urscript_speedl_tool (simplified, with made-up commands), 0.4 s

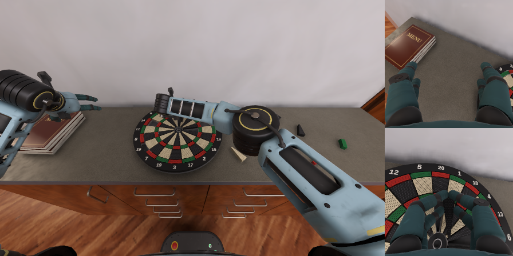R -60 434 526, 19 70 69, 97 -26 0, 0, tips 19 -8 129, 19 7 128, -19 16 131, -19 -16 131. L -431 304 376, -35 71 61, 87 0 50, 112, tips 19 66 131, 19 -66 131, -19 -66 131, -19 66 131. Base. Head 0 47. Camera 522, 0 73 68, 100 0 0

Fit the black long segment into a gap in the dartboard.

right: speedl(in_tool([0.000, -0.003, -0.001, 0.00, 0.00, 0.00]), a=5)
right: rq_move(255)
right: set_thumb([0.000, 0.000, 0.000])
right: set_index([0.000, 0.000, 0.000])
right: set_middle([0.000, 0.000, 0.000])
right: set_ring([0.000, 0.000, 0.000])
left: speedl(in_tool([0.001, -0.003, 0.002, 0.00, 0.00, 0.00]), a=5)
left: rq_move(0)
left: set_thumb([0.000, 0.000, 0.000])
left: set_index([0.000, 0.000, 0.000])
left: set_middle([0.000, 0.000, 0.000])
left: set_ring([0.000, 0.000, 0.000])
set_base([0.000, 0.000, 0.000])
set_head([0.00, 0.00])
